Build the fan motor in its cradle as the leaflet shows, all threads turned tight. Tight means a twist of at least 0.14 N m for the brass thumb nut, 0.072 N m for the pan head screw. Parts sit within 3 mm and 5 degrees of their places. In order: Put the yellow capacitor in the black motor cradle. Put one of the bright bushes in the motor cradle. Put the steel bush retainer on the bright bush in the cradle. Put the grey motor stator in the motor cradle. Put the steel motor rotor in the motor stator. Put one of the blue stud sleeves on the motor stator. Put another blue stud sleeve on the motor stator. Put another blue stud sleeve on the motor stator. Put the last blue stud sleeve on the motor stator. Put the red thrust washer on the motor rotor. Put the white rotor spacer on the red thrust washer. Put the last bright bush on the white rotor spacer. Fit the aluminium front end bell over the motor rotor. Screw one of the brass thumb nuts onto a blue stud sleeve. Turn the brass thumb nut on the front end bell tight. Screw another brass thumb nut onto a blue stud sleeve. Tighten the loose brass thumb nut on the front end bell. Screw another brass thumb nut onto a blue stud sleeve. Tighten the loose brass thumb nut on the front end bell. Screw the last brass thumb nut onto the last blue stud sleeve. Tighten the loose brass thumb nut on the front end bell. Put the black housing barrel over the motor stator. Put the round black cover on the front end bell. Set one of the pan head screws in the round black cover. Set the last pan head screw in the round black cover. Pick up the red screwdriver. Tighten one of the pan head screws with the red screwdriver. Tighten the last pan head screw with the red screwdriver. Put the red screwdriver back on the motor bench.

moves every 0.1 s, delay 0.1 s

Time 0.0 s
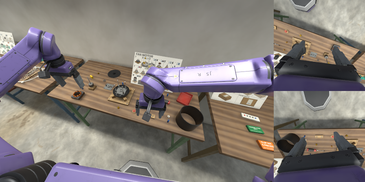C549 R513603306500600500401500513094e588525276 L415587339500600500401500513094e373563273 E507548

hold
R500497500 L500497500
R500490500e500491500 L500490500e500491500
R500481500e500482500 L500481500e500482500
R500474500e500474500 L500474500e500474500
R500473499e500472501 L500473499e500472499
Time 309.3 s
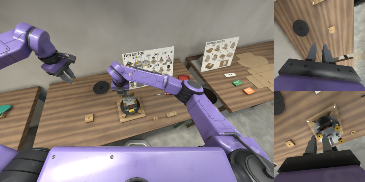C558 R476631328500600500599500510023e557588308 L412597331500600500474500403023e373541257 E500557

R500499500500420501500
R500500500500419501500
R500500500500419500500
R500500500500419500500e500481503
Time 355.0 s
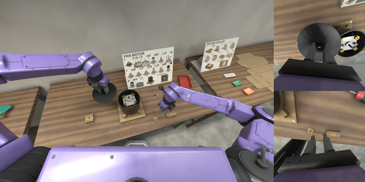C558 R545651311500600499583501556027e620590273 L450619327500600500599500488027e387536280 E500557

R540544495501495500500
R526541496
R514529498
hold
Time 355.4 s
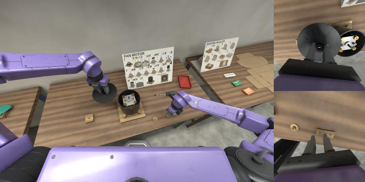C558 R559665309499600500579501561027e626588263 L450619327500600500599500490027e387536280 E500557

hold
hold
hold
hold
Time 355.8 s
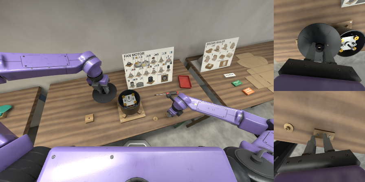C558 R560669309499600500579500561027e626588262 L450619327500600500599500490027e387536280 E500557

R500500500
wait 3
R498505498 L513500498
R496509497499500499500 L528499497
R497512497 L545500495
R499511499 L556500494
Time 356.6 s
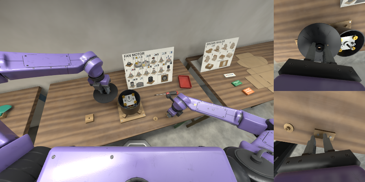C558 R560670309500600500579500561027e626589263 L453619327499600500599501490027e389535281 E500557

R500508500 L563500494500500499500
L565500493
L562499493
L556500493500501499500
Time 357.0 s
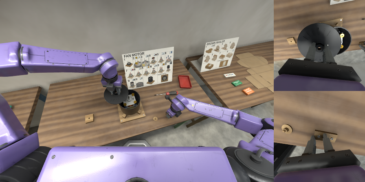C558 R559673308500600499579500561027e624590264 L470619325499600500599501490027e401533290 E500557

L542505495
L528511496
L515512499
L506511499
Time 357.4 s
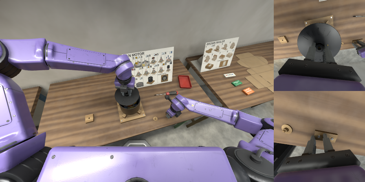C558 R559673308500600499579500561027e624590264 L485620323499600500599501489027e412533297 E500557

L502508500
L500507500
L500506500
L500506500
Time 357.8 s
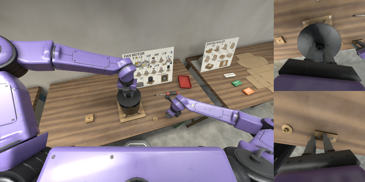C558 R559673308500600499579500561027e625590264 L487623323500600500599500489027e414535298 E500557

L500505500
L500505500
hold
hold
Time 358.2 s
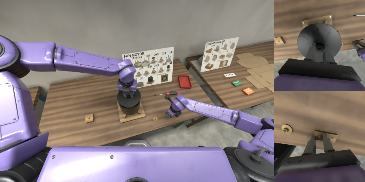C558 R559673308500600499579500561027e624590264 L487625323500600500599500489027e414536299 E500557

hold
hold
L500505499
L499510499
L499515499
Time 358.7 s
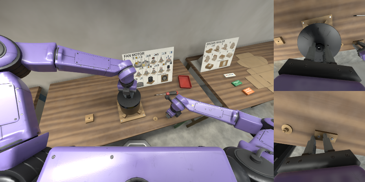C558 R559673308500600499579500561027e624590264 L487626323500600500599500489027e414536299 E500557

L500515500
L500513500
L500510500
L500507500
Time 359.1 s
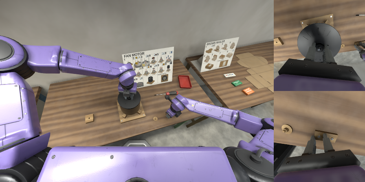C558 R559673308500600499579500561027e624590264 L487631323500600500599500489027e415538300 E500557

L500506500
L500505500
L500504500
hold
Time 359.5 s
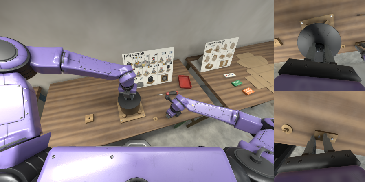C558 R559673308500600499579500561027e624590264 L487633323500600500599500489027e415539301 E500557

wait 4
L499500500
L498500501
hold
hold
hold
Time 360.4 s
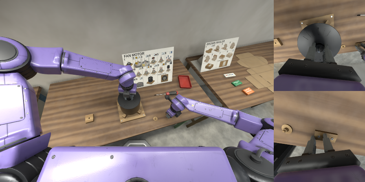C558 R559673308500600499579500561027e624590264 L486633323500600500599500489027e415539301 E500557

R500500500500500500473 L499500500500500500511
hold
L500500500
hold
